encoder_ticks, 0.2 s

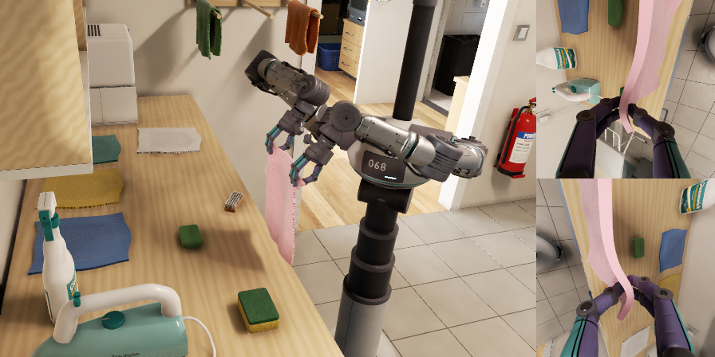R joints 159 53 55 129 -76 -98 106, 273 -240 243, 36 -37 -85, 61 -60 52, 1, tips 0 -6 96, 8 6 97, -8 7 97. L joints 107 -7 106 62 85 82 -154, 391 -122 243, 37 -37 -85, -60 60 -52, 2, tips 0 6 96, 8 -7 97, -8 -8 97. Torso joints 332. Camera 1260 206 740, -80 -37 -47, -45 89 6
3857,2656,2678,3514,1183,936,3250,1,0,-6,96,8,6,97,-8,7,97,3268,1970,3255,2751,3016,2976,298,2,0,6,96,8,-7,97,-8,-8,97,332

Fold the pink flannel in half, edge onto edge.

3843,2668,2658,3547,1155,956,3274,0,0,-4,95,8,5,96,-8,5,96,3244,1979,3238,2780,3002,2956,315,0,0,5,96,8,-6,97,-8,-6,96,332
